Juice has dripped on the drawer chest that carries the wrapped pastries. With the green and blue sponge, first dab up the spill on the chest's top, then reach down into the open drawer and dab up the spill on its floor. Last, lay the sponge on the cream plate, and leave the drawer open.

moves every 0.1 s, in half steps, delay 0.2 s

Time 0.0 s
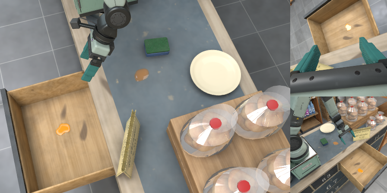C568 R461736370454582466486532594094e474614423

hold
R511504509502500499500
R530510522504500499500
R549516537506498500500
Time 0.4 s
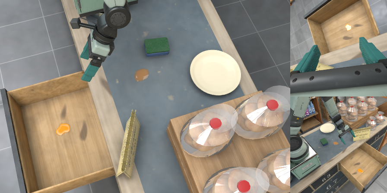C568 R461736371454582466487532594094e474614423

R568522550508498499500
R576526556510498497500
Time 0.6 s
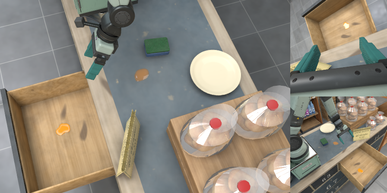C568 R467738375455583468486529595094e477614423

R579528559511498496497
R580528561512498498500
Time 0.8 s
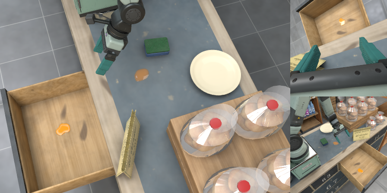C568 R475740381456584470486526595094e481615423

R580526561512498498496
R579526559511498496500
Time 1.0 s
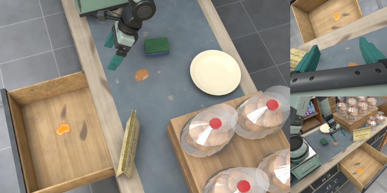C568 R482743387456586473485523596091e483616422

R579526559510498497500
R579528559510498499500
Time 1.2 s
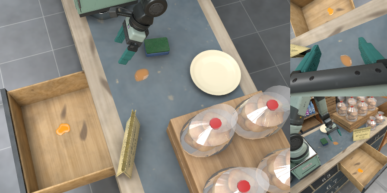C568 R491746393457587476485519597090e488618422

R579530559512498498500
R579534559510498497500e546536487
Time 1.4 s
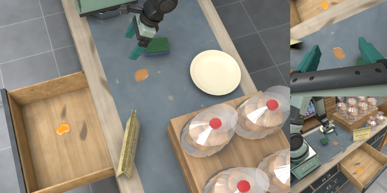C568 R501749402458588480484515598090e496622422

R575536558508498498500
R573544557508498498500
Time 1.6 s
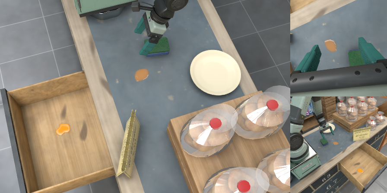C568 R508752407458589482483512598090e499624421

R567548552506498498500
R553546542504498499500
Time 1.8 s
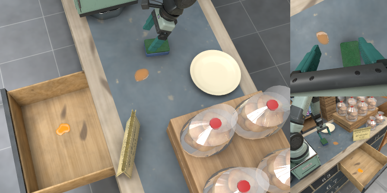C568 R516756413459590484482509598090e504628420

R534536529
R518522517502500499500
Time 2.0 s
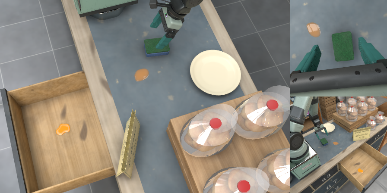C568 R523762419459590486482507598090e511634420

R508510506
hold
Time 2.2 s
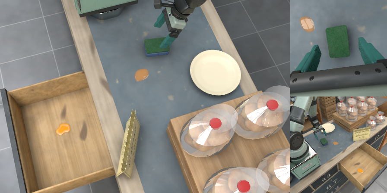C568 R526765422459590486482507598090e517639420

hold
hold
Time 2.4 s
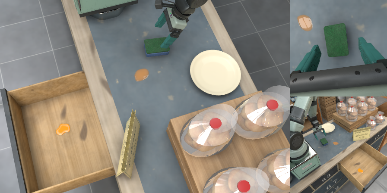C568 R527766422459590487482506598090e517639420

hold
R498516492500502500497
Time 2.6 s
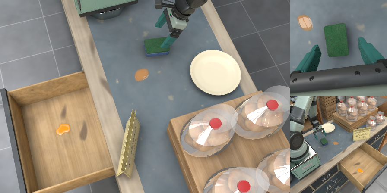C568 R527766422459590487482506598090e517639420

R495536485500506500494
R491546486
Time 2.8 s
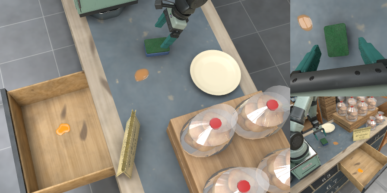C568 R527766422459590487482506598090e517639420

R487546492
R488540495
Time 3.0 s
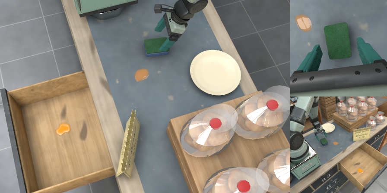C568 R526771420459590488484506599084e518642419

R489534497
R495518497
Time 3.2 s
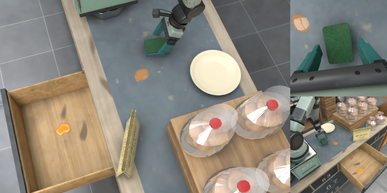C568 R524777419459590488484506599084e520648417

R498506501500500500497
R500500500
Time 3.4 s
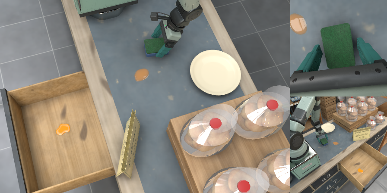C568 R523779419459590488484506599084e521649417

R500500500500500500464
hold
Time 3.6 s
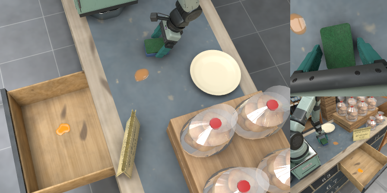C568 R523779419459590488484506599084e521650417

hold
hold
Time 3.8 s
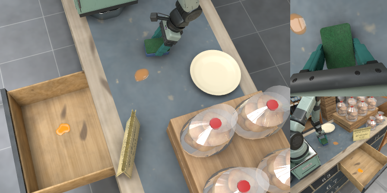C568 R523779419459590488484506599054e521650417

hold
hold
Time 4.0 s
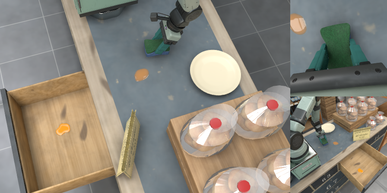C568 R523779419459590488484506599050e521649417

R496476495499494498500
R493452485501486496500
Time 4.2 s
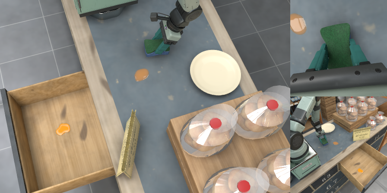C568 R523779419459590488484506599050e521649417

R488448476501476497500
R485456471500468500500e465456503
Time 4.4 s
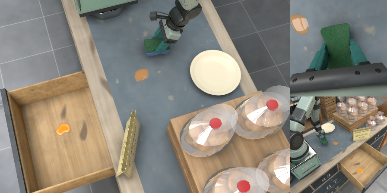C568 R523776418460591486481507598052e520647417

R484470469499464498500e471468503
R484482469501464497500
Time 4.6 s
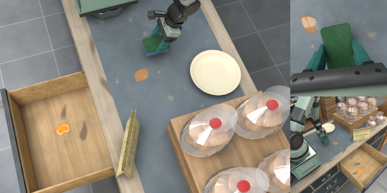C568 R521769414463591481468506594061e515639418

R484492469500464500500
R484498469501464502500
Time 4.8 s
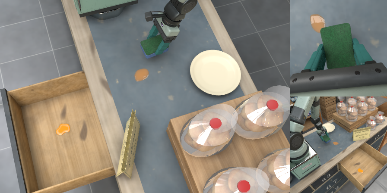C568 R520767411466592478458507590063e513637418

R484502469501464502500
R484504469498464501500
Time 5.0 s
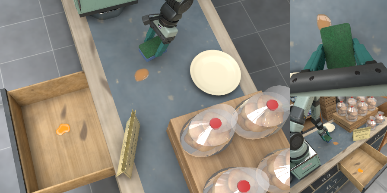C568 R518767407470591473443506582065e511635418

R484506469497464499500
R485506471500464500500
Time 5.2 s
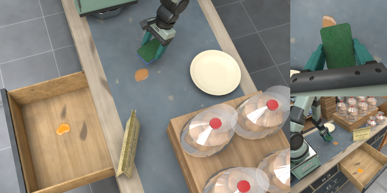C568 R516767404474591468432506573061e510635418

R487506471500464500500
R487506471500464500500
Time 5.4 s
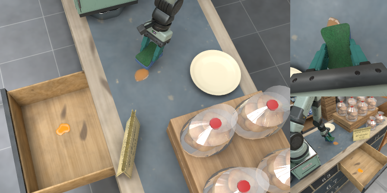C568 R514768400479591465422506563050e509635417

R485506471500464500500
R485508471498462501500
